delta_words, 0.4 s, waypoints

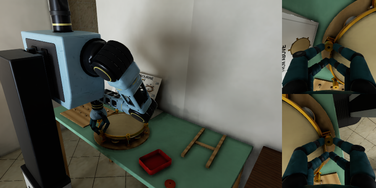R -225 572 871, 0 100 0, -83 0 -56, 14, tips 18 -15 130, 19 15 131, -19 6 128, -19 -6 128. L -33 571 1084, 0 100 0, -37 0 -93, 14, tips 19 15 131, 19 -16 131, -19 -6 127, -19 6 127. Base. Camera 651, 0 38 92, 100 0 0

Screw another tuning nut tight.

R right 6 away 3 cw 24 close 14t500512495i499481491m500491496r500510495 L right 6 away 9 cw 30 close 14t499489496i502520491m500507496r500493496 B500500500
